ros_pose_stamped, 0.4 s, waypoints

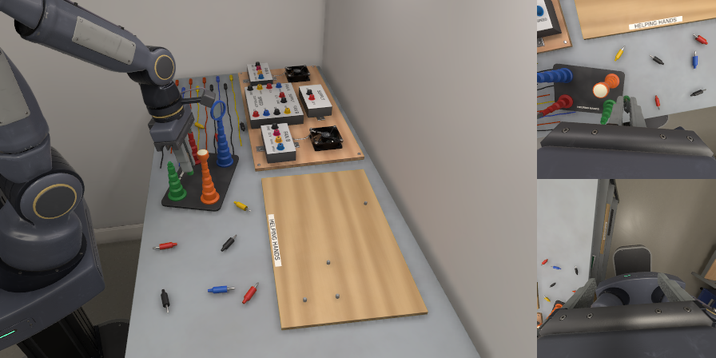R 304 54 324, 0 0 -100, 0 -100 0, 110. L 20 465 150, 8 12 -99, 83 -56 0, 10. Base. Camera 711 337 671, -70 32 -64, 44 90 -3
right_pose: {position: {x: 0.3037, y: 0.0540, z: 0.3240}, orientation: {x: 1.000, y: 0.000, z: -0.001, w: 0.001}}
right_gripper: {position: 0.1100}
left_pose: {position: {x: 0.0203, y: 0.4651, z: 0.1504}, orientation: {x: -0.881, y: -0.467, z: -0.065, w: 0.033}}
left_gripper: {position: 0.0104}
base: {forward: 0.0000, left: 0.0000, turn_left: 0.000}

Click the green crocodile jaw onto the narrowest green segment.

right_pose: {position: {x: 0.3036, y: 0.0536, z: 0.3243}, orientation: {x: 1.000, y: 0.000, z: -0.001, w: 0.000}}
left_pose: {position: {x: -0.0529, y: 0.4387, z: 0.1584}, orientation: {x: -0.881, y: -0.468, z: -0.060, w: 0.035}}
left_gripper: {position: 0.0003}
base: {forward: 0.0001, left: 0.0001, turn_left: 0.000}
